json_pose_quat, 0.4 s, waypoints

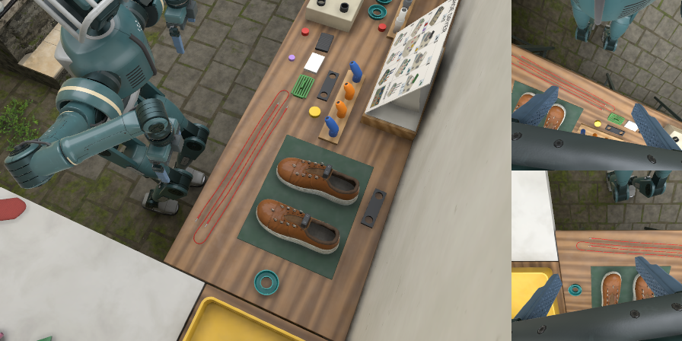R 338 -340 389, 0 0 -100, 0 100 0, 110. L 287 28 454, 0 0 -100, 0 100 0, 110. Base. Camera 678 -790 1392, -10 41 -90, 98 20 -2
{"right": {"position": [0.338, -0.340, 0.389], "rotation": [0.001, 0.000, 1.000, -0.001], "gripper": 0.110}, "left": {"position": [0.287, 0.028, 0.454], "rotation": [0.001, 0.000, 1.000, -0.002], "gripper": 0.110}, "base": [0.000, 0.000, 0.000]}

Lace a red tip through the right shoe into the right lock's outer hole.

{"right": {"position": [0.338, -0.341, 0.388], "rotation": [0.000, 0.000, 1.000, 0.000]}, "left": {"position": [0.287, 0.027, 0.454], "rotation": [0.000, 0.000, 1.000, -0.001]}, "base": [0.092, -0.061, -0.143]}
